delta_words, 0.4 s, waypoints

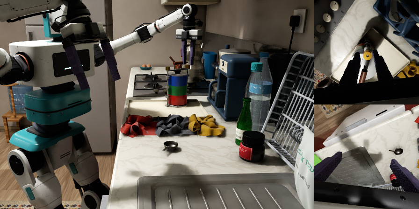R -162 176 820, 32 93 -19, 50 0 87, 128. L 160 221 1489, 0 100 -1, 79 0 -62, 33. Base. Camera 446, 0 29 96, 100 0 0

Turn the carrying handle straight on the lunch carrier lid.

R right 0 L left 1 up 3 near 3 cw 18 B500500500
